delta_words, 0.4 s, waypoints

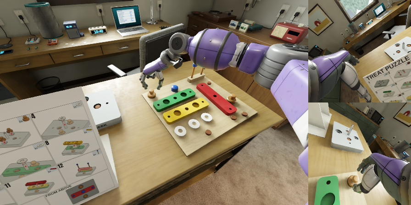R -9 373 472, 0 100 0, -98 0 19, 43, tips 15 18 124, 23 76 125, 6 77 125, -10 40 66. L -513 95 44, 0 100 0, 46 0 -89, 96, tips 15 12 123, 21 -106 124, 4 -106 125, -13 -107 122. Base. Head -27 45. Camera 442, 0 71 70, 100 0 0

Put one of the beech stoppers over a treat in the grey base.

R left 2 down 11 away 1 close 9t500504500i500496500m500495500r500500499
